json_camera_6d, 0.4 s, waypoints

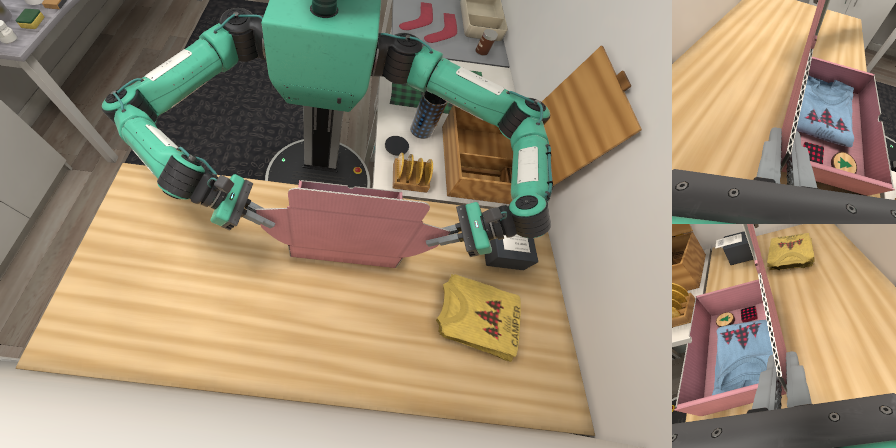R -157 -8 744, 76 42 49, -19 87 -45, 7. L 229 36 754, -86 25 45, -4 -90 44, 7. Base. Camera 888, 7 -46 -89
{"right": {"position": [-0.157, -0.008, 0.744], "rotation": [0.618, -0.252, -0.745, -0.192, 0.870, -0.454], "gripper": 0.007}, "left": {"position": [0.229, 0.036, 0.754], "rotation": [-0.512, -0.363, -0.779, -0.036, -0.897, 0.442], "gripper": 0.007}, "base": [0.000, 0.000, 0.000]}

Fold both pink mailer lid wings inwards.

{"right": {"position": [-0.153, -0.019, 0.750], "rotation": [0.579, -0.141, -0.803, -0.407, 0.803, -0.434], "gripper": 0.008}, "left": {"position": [0.227, 0.026, 0.759], "rotation": [-0.494, -0.248, -0.834, -0.258, -0.873, 0.413], "gripper": 0.008}, "base": [0.000, 0.000, 0.000]}
